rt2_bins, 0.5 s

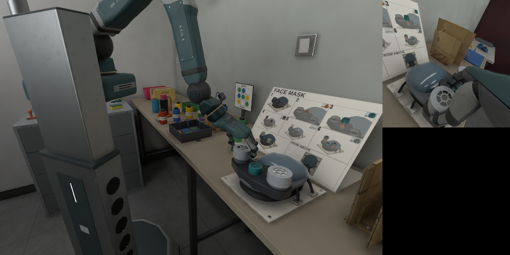R 92 -536 123, 33 -15 -93, -43 -90 0, 59, tips 16 10 124, 22 83 126, 4 84 125. Base. Camera -492 -613 420, 85 38 -36, 40 -92 -3

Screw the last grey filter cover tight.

0 146 137 147 128 128 138 56 127 123 128 128 133 128 128 133 128 128 128 128
